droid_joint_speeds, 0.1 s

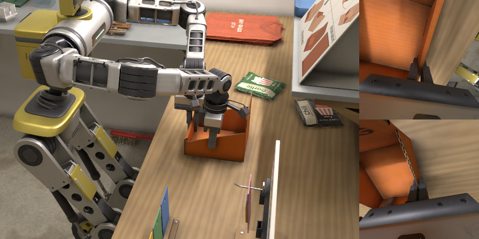R joints 100 25 -116 87 -77 71 56, 478 -114 56, -4 0 -100, 2 -100 0, 2. L joints 85 15 -100 96 -96 79 -8, 399 2 29, 0 0 -100, -100 1 0, 8. Torso joints 348. Base. Camera 631 -1392 950, -16 83 -53, 98 20 1

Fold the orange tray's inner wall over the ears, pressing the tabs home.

[0.00, 0.00, 0.00, -0.01, 0.00, 0.00, -0.01, 1.00, -0.05, -0.01, -0.03, -0.03, -0.04, -0.04, -0.01, 0.93, -0.001, 0.000, 0.000, 0.00]
